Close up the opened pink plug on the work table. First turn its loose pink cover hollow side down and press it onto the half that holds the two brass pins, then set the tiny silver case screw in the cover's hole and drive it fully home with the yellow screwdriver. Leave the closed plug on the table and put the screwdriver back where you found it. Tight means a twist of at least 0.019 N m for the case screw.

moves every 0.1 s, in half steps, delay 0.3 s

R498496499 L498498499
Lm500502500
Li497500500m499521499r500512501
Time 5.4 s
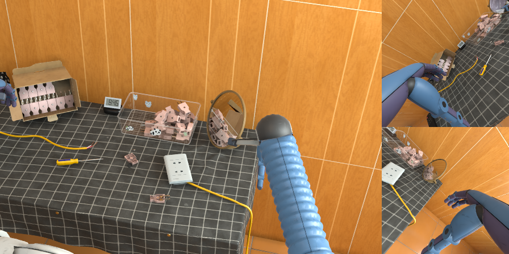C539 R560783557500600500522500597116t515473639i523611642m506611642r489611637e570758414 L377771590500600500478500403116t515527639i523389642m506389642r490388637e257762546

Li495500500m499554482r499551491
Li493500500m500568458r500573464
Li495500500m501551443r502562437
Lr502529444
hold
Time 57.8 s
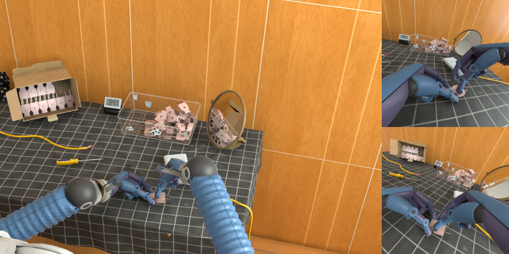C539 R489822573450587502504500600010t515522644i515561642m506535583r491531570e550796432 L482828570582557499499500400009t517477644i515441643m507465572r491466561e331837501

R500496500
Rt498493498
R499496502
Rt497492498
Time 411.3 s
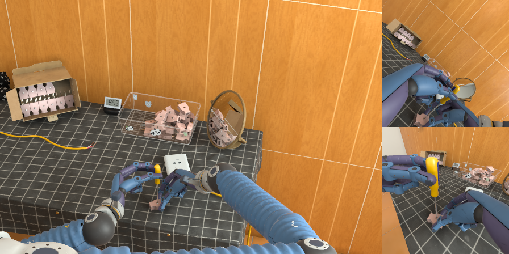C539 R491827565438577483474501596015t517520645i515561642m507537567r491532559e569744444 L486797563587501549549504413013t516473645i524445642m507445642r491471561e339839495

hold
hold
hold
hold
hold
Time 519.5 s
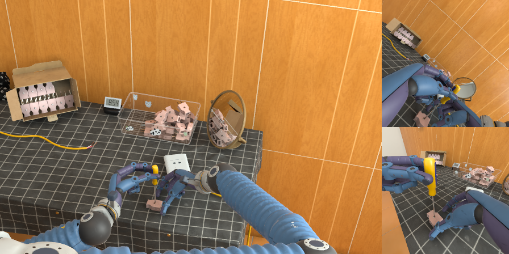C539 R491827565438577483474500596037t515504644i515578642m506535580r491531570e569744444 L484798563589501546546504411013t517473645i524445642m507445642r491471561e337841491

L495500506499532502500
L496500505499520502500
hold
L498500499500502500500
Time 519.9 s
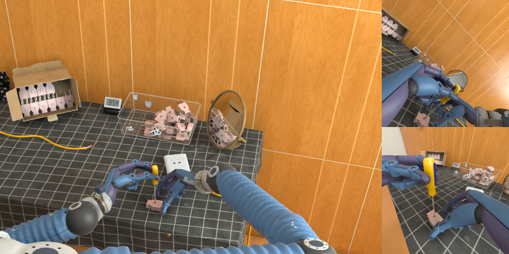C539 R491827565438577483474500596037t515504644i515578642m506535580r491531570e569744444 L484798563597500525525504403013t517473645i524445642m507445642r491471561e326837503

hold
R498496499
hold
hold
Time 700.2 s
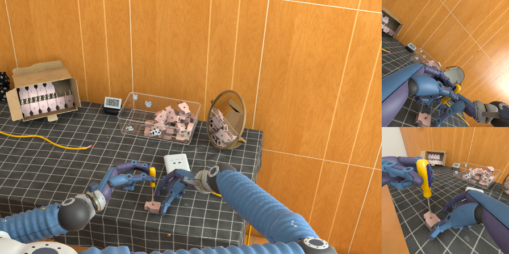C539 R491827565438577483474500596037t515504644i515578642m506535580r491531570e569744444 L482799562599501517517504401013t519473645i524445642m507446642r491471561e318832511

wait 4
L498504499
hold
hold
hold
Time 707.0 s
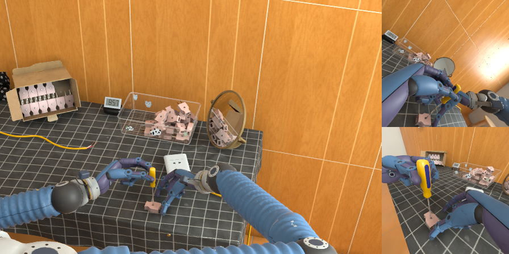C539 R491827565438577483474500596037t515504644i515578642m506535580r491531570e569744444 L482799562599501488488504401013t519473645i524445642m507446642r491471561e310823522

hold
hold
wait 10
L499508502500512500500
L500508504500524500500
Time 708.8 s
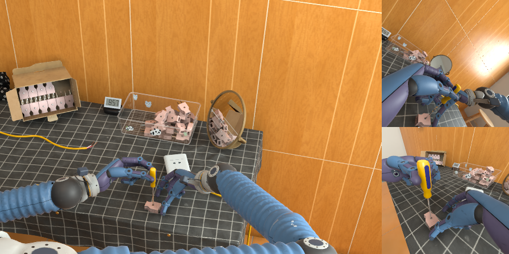C539 R491827565438577483474500596037t515504644i515578642m506535580r491531570e569744444 L483799562598501478478504403013t519473645i524445642m507446642r491471561e309820526

L498506499
hold
hold
Rt499502500
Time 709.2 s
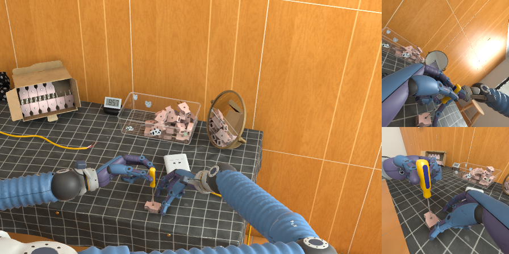C539 R491827565438577483474500596037t515504644i515578642m506535580r491531570e569744444 L483799562595501468468504405013t519473645i524445642m507446642r491471561e306812534

hold
hold
Rt499502500
hold
hold
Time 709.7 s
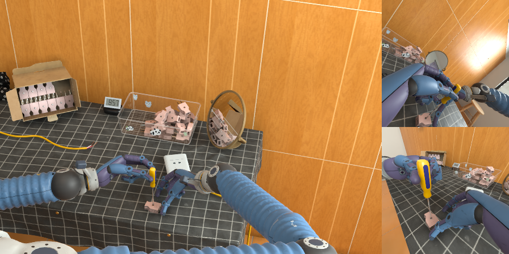C539 R491827565438577483474500596037t515504643i515578642m506535580r491531570e569744444 L483799563595501468468504405013t519473645i524445642m507446642r491471561e306811534

Rt498502500
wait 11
Rt498501500
hold
hold
hold
hold
hold
hold
hold
hold
hold
L498506495499490502500
L497506492499476502500
L496506489499468502500
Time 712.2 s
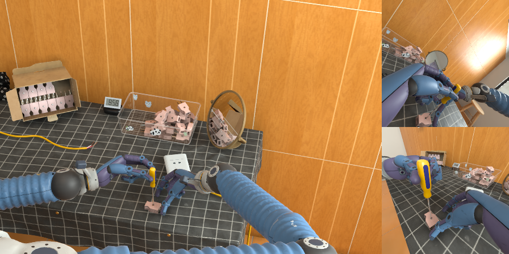C539 R491827565438577483474500596037t515504643i515578642m506535580r491531570e569744444 L483799563595501468468504405013t519473645i524445642m507446642r491471561e306811534

L497504488500464500500
L497504488500460500500e549582401
L499504488500460500500
L500502491498462499500
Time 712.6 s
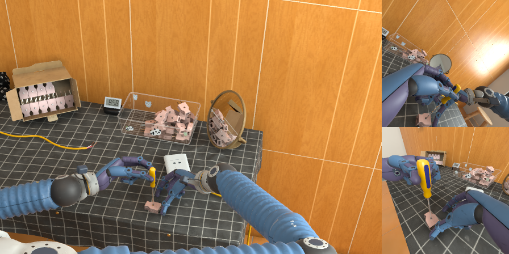C539 R491827565438577483474500596037t515504643i515578642m506535580r491531570e569744444 L483799562598501481481503402013t519473645i524445642m507446642r491471561e308820526

L500500491498466499500
L499498493500476500500
L499494497500486500500
L500492500e512500497
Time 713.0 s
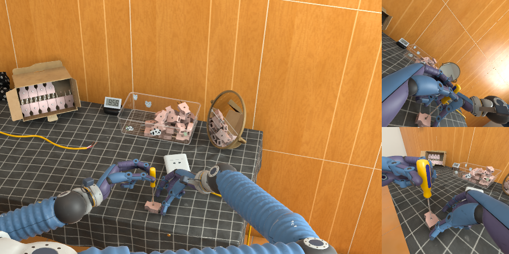C539 R491827565438577483474500596037t515504643i515578642m506535580r491531570e569744444 L483799562600501508508504400013t519473645i524445642m507446642r491471561e318835506

L500490500e506496507
L498486499
Rt500501500 L499482497
Rt501500500 L498470499500504500500
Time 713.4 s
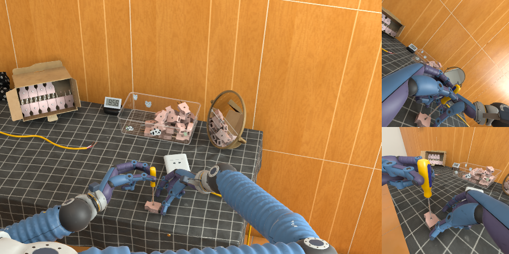C539 R491827565438577483474500596037t515504643i515578642m506535580r491531570e569744444 L483798562598501519519503402013t518473645i524445642m507446642r491471561e324839499

L496464500500508500500
L490464502500514500500
L488470501500516500500e467466555
Rt499500500 L490480502500512500500e476474542
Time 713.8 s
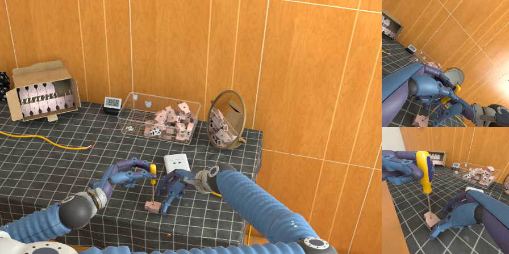C539 R491827565438577483474500596036t515505643i515578642m506535580r491531570e569744444 L483795562598501518518503402013t518473645i524445642m507446642r491471561e324838501

Le492490516
hold
hold
hold
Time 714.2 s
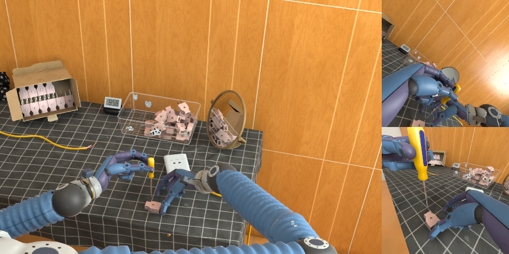C539 R491826565438577483474500596037t516504643i515578642m506535580r491531570e569743444 L481789562600501509509503400013t518473645i524445642m507446642r491471561e319832510

R500482500 L487492509504520500500
R504468500 L473490520508540502500e418420600
R506458501 L463486531508550502500e401386626
R507460499 L464488530508552502500e414370623
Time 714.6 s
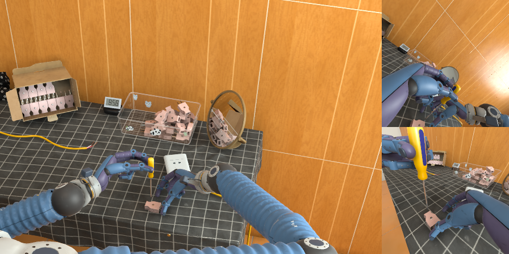C539 R491826565438577483474500596037t515504643i515578642m506535580r491531570e569744444 L481789561600501507507503400013t518473645i524445642m507446642r491471561e319832511

R513456495 L465488528508552502500e430358617
R521452492 L467488529510552502500
R531448486 L467486529510552502500
R540446481 L467486529508552502500
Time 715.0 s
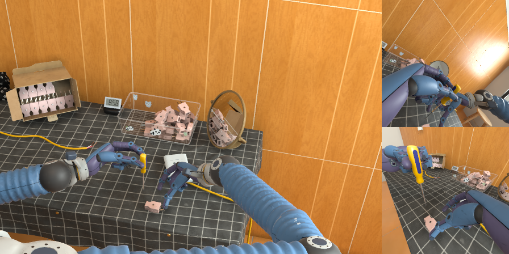C539 R492820565438577483474500596037t515504643i515578642m506535580r491531570e570741442 L476788565597502477477508403013t518473645i524445642m507446642r491471561e302813532

R543444478e509478467 L468486527508552502500
R543444478e507478470 L469486528510552502500
R543442478e506478472 L472486527510552502500
R543444478e505486469 L473486525509552504500
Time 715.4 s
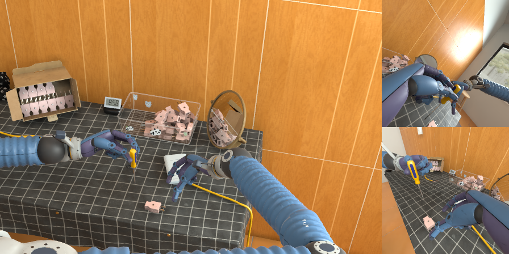C539 R500809562438577483474500596037t515504643i515578642m506535580r491531570e572737436 L468786569580506441441515421013t518473645i524445642m507446642r491471561e294784552

R543444478e505488471 L473490525509552504500
R541444477 L474490523510552502500
R543442478 L469492523516548499500
R539446478 L466492526523544493500
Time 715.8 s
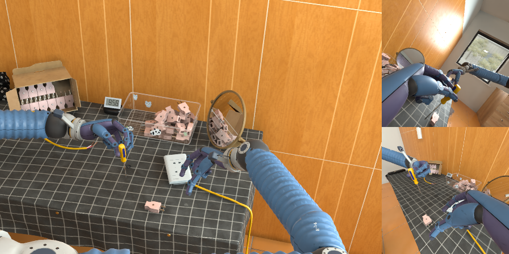C539 R510798558438577483474500596037t515504643i515578642m506535580r491531570e574732428 L461784574554511416416518448013t518473645i524445642m507446642r491471561e300763563

R524464487 L463494527530538488500
R507484494 L461498526534536485500
L458502529536534484500
L459502527537534482500
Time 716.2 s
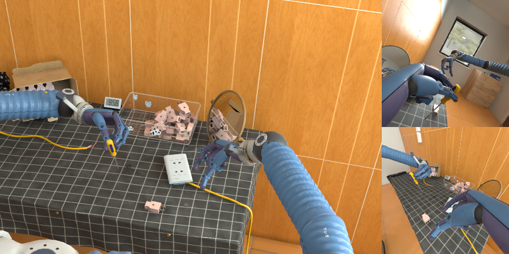C539 R519787553438577483474500597037t515504643i515578642m506535580r491531570e575729421 L454784578525522406405525481013t518473645i524445642m507446642r491471561e312754567

L457502526537534482500
L458502524537534482500
L458500524536534484500
L458502524536534484500
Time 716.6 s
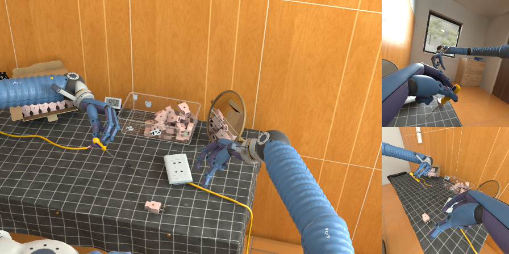C539 R519787553438577483474500596037t515504643i515578642m506535580r491531570e575728420 L444786585507544410408538511013t518473645i524445642m507446642r491471561e320750568

L458504524537534482500
L459504523535534481500
L459508521534534483500
L462514520536532484500
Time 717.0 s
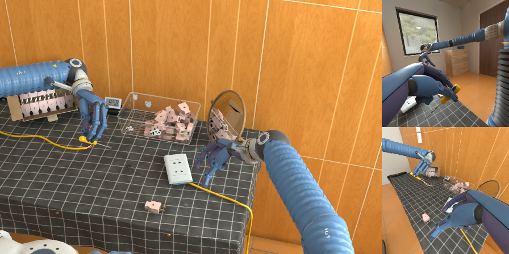C539 R519787553438577483474500596037t515504643i515578642m506535580r491531570e575728420 L435789591494565425419542542013t518473645i524445642m507446642r491471561e325745570

L462522520537532482500
L462528520537532482500
L464538516536534484500
L466542515536532484500
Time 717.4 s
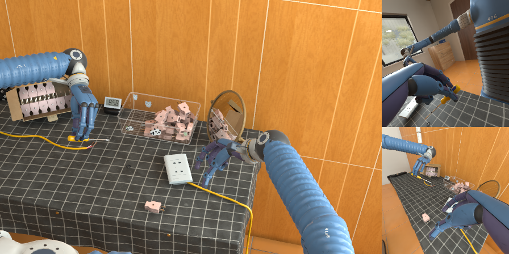C539 R519787553438577483474500596037t515504643i515578642m506535580r491531570e575728420 L427793597489583446438537569013t518473645i524445642m507446642r491471561e326740570

L469546514534532483500
L469546514534532483500
L470548512536532484500
L470548512534530483500
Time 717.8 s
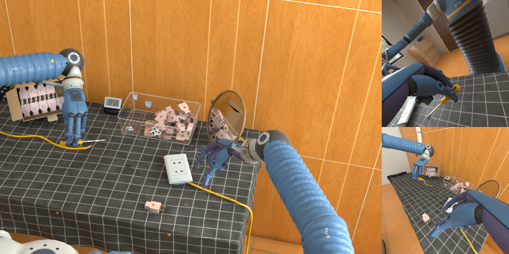C539 R519787553438577483474500596037t515504643i515578642m506535580r491531570e575728420 L420802602491596472461522589013t518473645i524445642m507446642r491471561e321737571

L478550510524522487500
L486552507512512493500
L495552502505504498500
L496548498
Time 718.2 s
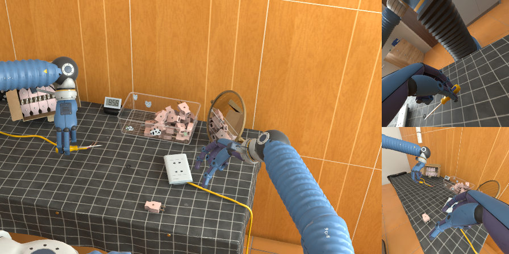C539 R519787553438577483474500596037t515504643i515578642m506535580r491531570e575728420 L415814606499600497483503599013t518473645i524445642m507446642r491471561e314737570

R499496497 L499528497
hold
hold
R498496499
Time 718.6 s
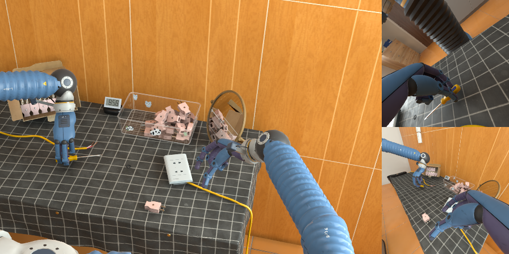C539 R519787553438577483474500596037t515504643i515578642m506535580r491531570e575729420 L414825607501600501487500599013t518473645i524445642m507446642r491471561e313742569

hold
L498498499
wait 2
L499500497
L499502497498500499500
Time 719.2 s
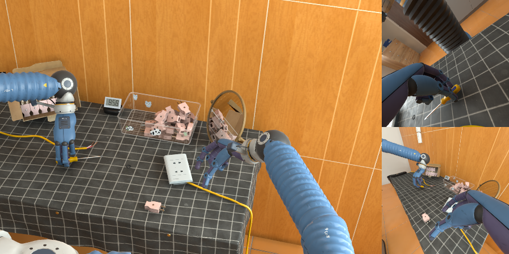C539 R519787553438577483474500596037t515504643i515578642m506535580r491531570e575729420 L414825607501600501486499599013t518473645i524445642m507446642r491471561e313743569

L498502499
L498500499
L498500499
L498502499
L498502499
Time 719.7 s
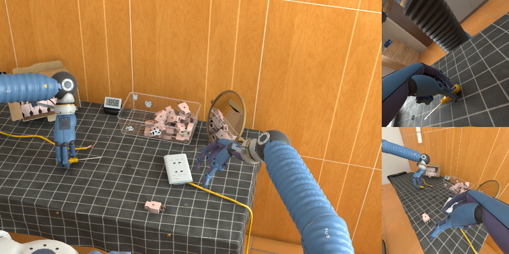C539 R519787553438577483474500596037t515504643i515578642m506535580r491531570e575729420 L414826607501600500487500599013t518473645i524445642m507446642r491471561e313744569

L498502499
L498496499
hold
hold
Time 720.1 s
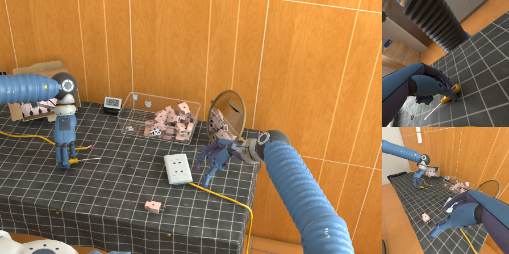C539 R519787553438577483474500596037t515504643i515578642m506535580r491531570e575729420 L414827607501600500486500599013t518473645i524445642m507446642r491471561e314744569

hold
hold
hold
Lt500481499i498510496m499509496
